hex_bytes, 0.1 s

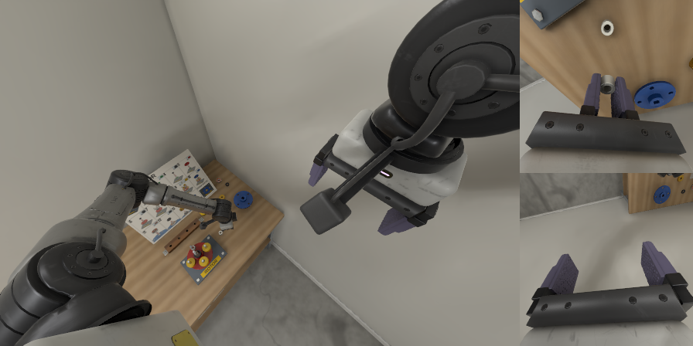R 126 218 110, 0 100 0, -74 0 67, 94. L -153 859 275, 0 100 1, -21 -1 98, 19. Base. Camera 960, 0 83 55, 100 0 0

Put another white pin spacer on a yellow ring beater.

8008008008008008000008C577B76181280575FDC5800800800
